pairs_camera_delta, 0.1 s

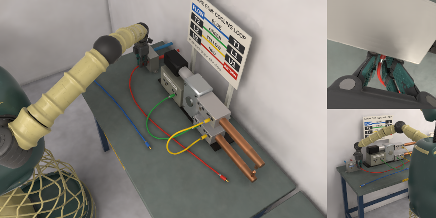R -128 -274 1846, -3 65 76, 51 66 -55, 14. Camera 1321, 1 -63 -78

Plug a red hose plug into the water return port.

position x=+11 y=-5 z=+4 rotation rx=+1.0 ry=+0.8 rz=-0.7 grip=-14
